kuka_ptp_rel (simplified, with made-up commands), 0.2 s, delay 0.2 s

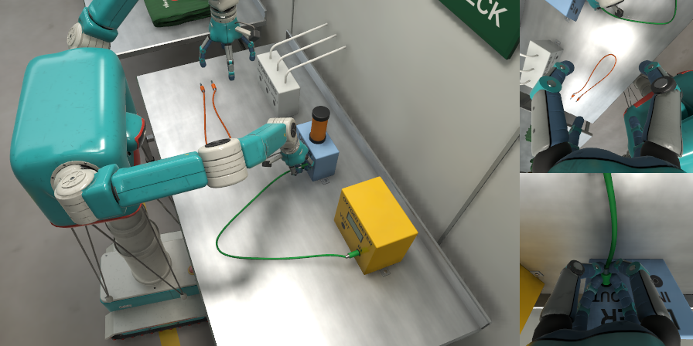R joints 101 26 -114 70 99 -46 10, 608 -88 53, 35 5 -94, 54 80 25, 13, tips 0 -11 121, 11 0 122, 0 15 123, -15 0 122. L joints 137 34 -99 71 -40 95 -31, 418 33 408, 0 0 -100, -1 -100 0, 113, tips 0 64 123, 63 0 124, 0 -63 124, -63 0 124. Torso joints 460. Base. Camera 327 -851 1107, 11 58 -80, 98 -20 -1

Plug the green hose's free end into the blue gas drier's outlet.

R: PTP_REL {A1 2.66, A2 3.71, A3 -0.44, A4 6.45, A5 -1.13, A6 -0.06, A7 2.82}
R: GRIP(43.8)
R: SET_thumb({thumb_x 0.0, thumb_y -1.2, thumb_z -0.2})
R: SET_index({index_x 2.4, index_y 0.0, index_z -0.2})
R: SET_middle({middle_x 0.0, middle_y 2.2, middle_z -0.3})
R: SET_ring({ring_x -2.0, ring_y 0.0, ring_z 0.3})
L: PTP_REL {A1 -2.55, A2 5.94, A3 -1.44, A4 9.35, A5 -3.00, A6 -3.92, A7 -2.64}
L: GRIP(89.4)
L: SET_thumb({thumb_x 0.0, thumb_y -2.7, thumb_z 0.2})
L: SET_index({index_x -6.6, index_y 0.0, index_z 0.2})
L: SET_middle({middle_x 0.0, middle_y 6.6, middle_z 0.2})
L: SET_ring({ring_x 6.6, ring_y 0.0, ring_z 0.2})
